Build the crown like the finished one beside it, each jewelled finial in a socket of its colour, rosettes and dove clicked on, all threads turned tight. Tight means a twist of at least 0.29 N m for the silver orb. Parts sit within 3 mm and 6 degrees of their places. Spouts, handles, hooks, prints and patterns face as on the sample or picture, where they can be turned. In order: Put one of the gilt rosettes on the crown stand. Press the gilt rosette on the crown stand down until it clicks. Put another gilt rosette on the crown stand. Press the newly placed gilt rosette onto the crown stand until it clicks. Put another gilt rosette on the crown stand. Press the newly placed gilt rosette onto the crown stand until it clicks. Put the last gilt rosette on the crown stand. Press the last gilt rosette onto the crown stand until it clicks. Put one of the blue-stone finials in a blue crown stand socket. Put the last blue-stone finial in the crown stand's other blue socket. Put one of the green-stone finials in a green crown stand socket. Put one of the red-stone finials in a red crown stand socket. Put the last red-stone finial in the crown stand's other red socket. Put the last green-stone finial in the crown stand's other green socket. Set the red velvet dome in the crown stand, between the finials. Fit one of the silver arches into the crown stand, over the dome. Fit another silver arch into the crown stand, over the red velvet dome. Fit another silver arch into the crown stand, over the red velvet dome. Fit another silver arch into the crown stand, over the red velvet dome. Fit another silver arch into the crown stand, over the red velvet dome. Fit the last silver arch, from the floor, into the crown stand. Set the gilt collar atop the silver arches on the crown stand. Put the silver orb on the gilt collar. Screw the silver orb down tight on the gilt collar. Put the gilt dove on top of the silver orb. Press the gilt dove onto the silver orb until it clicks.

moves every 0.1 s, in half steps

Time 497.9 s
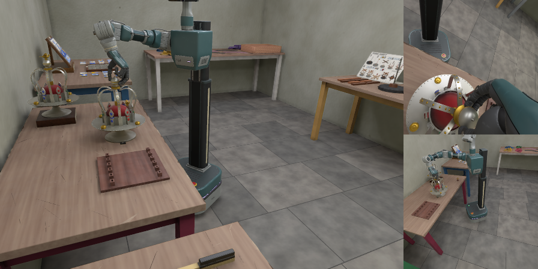C524 R402576566462593497592538508030t516524624i524569625m506570626r490540561l479540555e379525640

R502498493498610500500t499512497i499493498r500500497l500500498
R502498491500610500500t499514496i499492498l500500498e488486519
R500498492500608500500t500517496i499491498m500489497r500501497l500501498e491480521
R499496494498608500500t500515497i499493499m500491497l500501498e491476521
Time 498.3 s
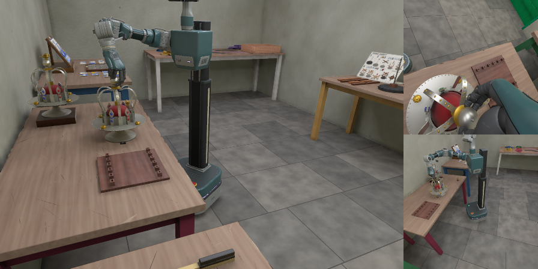C524 R402576565472592526569538438030t515524624i524568625m506570626r490541558l479540552e377522644

R497496495498608500500t500517496i498492498m500490497
R495496497500608500500t500513497i498494498m500492497r499501499l500501499e498470517
R495498497500608500500
R494498500500610500500t500515496i499493498m500490496r500501499e508464508
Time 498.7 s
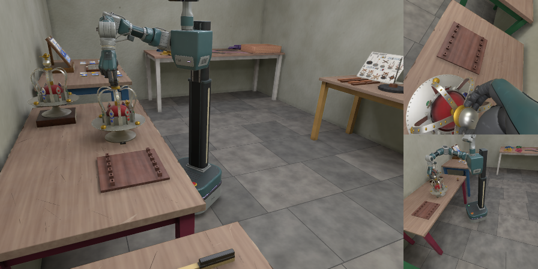C524 R401576565499593538502538407030t515524624i524569625m507570626r490542557l478541551e376516648

R494496501500610500500t500513497i499494499m500492497r500501499
R495496503500608502500r500502499e518464498
R495498505500608502500m499491497
R496498507500610500500e522470490
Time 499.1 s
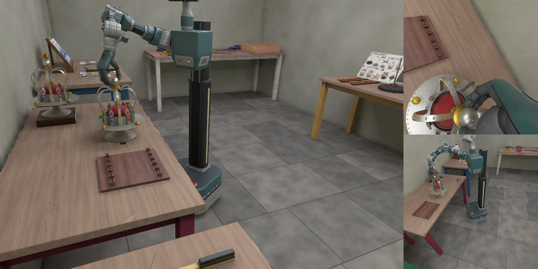C524 R401576565524593529441538429031t514524624i524569625m507570626r490543556l478541551e379508649

R498496509500610500500
R499498511502608501500t501515497i499492498m500490497e528478481
R501498510502608500500t501516496i498491498m500489496e529482476
R502496510502610500500t501519495i498490497m500488496e529488474
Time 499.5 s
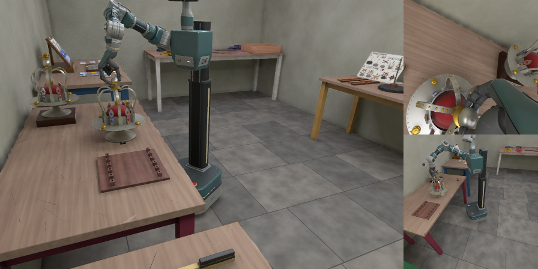C524 R400576565538593498407538504030t515524624i524569625m507570626r490543556l478541551e385502646

R505496511502610501500e527492475
R507498511500608502500e525496475
R509498510500604500500e521498478
R508496508502586500500e518502481
